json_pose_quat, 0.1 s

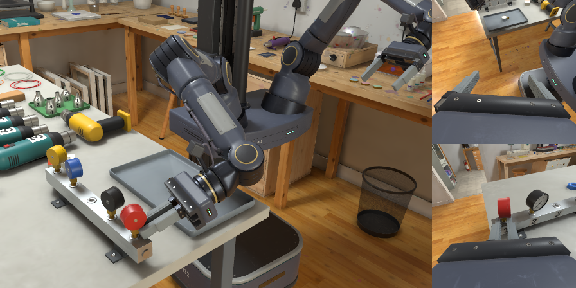R 504 -676 71, -14 -92 -37, -99 15 0, 12. L 463 64 215, -14 -74 -66, -96 27 -11, 110. Camera 1061 -972 545, -70 56 -44, 61 79 5
{"right": {"position": [0.504, -0.676, 0.071], "rotation": [0.425, 0.540, -0.629, 0.364], "gripper": 0.012}, "left": {"position": [0.463, 0.064, 0.215], "rotation": [0.298, 0.530, -0.740, 0.286], "gripper": 0.110}}

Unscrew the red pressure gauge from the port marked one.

{"right": {"position": [0.501, -0.676, 0.071], "rotation": [0.390, 0.594, -0.578, 0.403], "gripper": 0.009}, "left": {"position": [0.463, 0.065, 0.215], "rotation": [0.298, 0.530, -0.741, 0.287]}}
